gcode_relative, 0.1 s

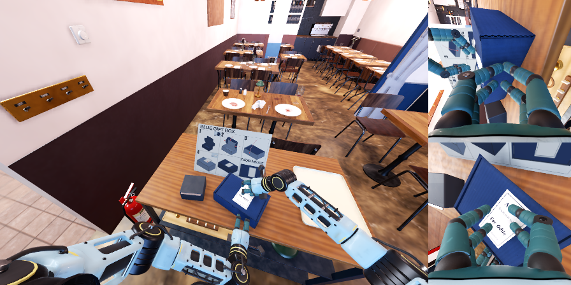R 526 -79 112, 25 45 -86, 24 -89 -40, 27, tips 19 -22 131, 19 21 131, -19 26 133, -19 -21 131. L 408 -66 54, 93 -11 -35, -35 3 -94, 0, tips 19 11 131, 19 -1 126, -19 -10 131, -19 9 131. Base. Camera 135 14 742, 74 13 -66, 18 -98 0

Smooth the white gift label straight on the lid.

T1 G91 G1 X-7.0 Y4.6 Z-0.5 A0.0 B0.0 C0.0 S27.0
T1 M100 (middle) 0.0 -2.1 -1.4
T2 G91 G1 X0.0 Y0.0 Z0.0 A0.0 B0.0 C0.0 S6.4
T2 M100 (thumb) -0.5 -1.1 -1.0
T2 M100 (index) 0.0 -0.9 -0.1
